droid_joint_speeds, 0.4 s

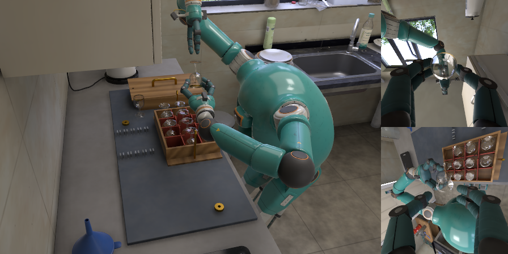R joints 145 65 -56 95 -45 94 -2, 355 -38 371, 5 50 -86, -7 -86 -51, 48, tips 0 -33 146, 12 32 146, -12 32 147. L joints 99 92 -68 133 40 33 -38, 370 34 271, -5 -98 20, 99 -3 14, 39, tips 0 28 145, 12 -28 146, -12 -28 147. Torso joints 399. Base. Camera 658 1084 828, -21 -80 -57, -97 24 2

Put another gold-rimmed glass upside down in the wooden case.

[0.00, 0.00, 0.00, 0.00, 0.00, 0.00, 0.00, 0.62, 0.000, 0.000, 0.000, 0.000, 0.000, 0.000, 0.000, 0.000, 0.000, 0.00, -0.10, -0.08, 0.02, 0.22, 0.05, -0.04, 0.81, 0.000, 0.000, 0.000, 0.000, 0.000, 0.000, 0.000, 0.000, 0.000, 0.000, 0.000, 0.000, 0.000]
